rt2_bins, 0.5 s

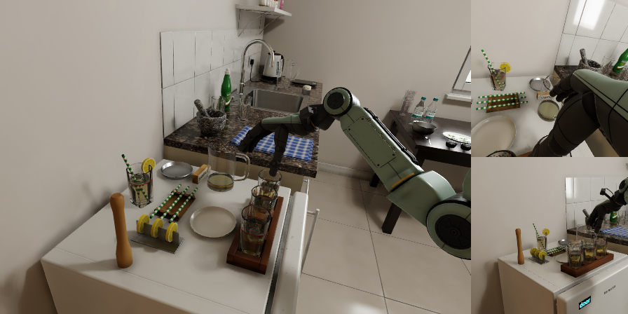R 516 -237 176, 33 28 -90, 80 -59 11, 115, tips 19 -11 148, 27 124 149, 5 124 150, -16 124 146. Camera 407 459 527, 22 -87 -45, -95 -29 9

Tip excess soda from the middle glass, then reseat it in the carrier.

0 103 175 124 99 161 212 0 128 128 128 128 128 128 128 128 128 128 128 128
